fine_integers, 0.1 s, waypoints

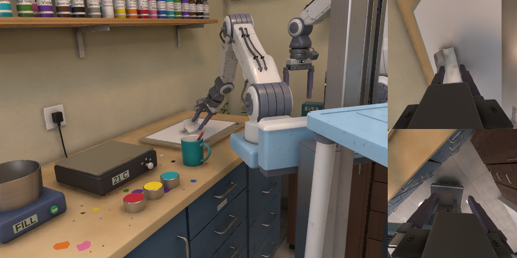R 564 -59 208, 0 0 -100, 0 -100 0, 80. L 874 258 58, 52 38 -76, -62 -44 -64, 38. Camera -524 551 450, 94 -19 -28, -21 -98 -5
56412,-5933,20850,31416,1,-1,8000,87411,25758,5843,-22104,11350,-4055,3807

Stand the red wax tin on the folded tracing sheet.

56460,-5919,20815,31413,0,2,8000,87341,25523,6272,-23227,12039,-3486,3807
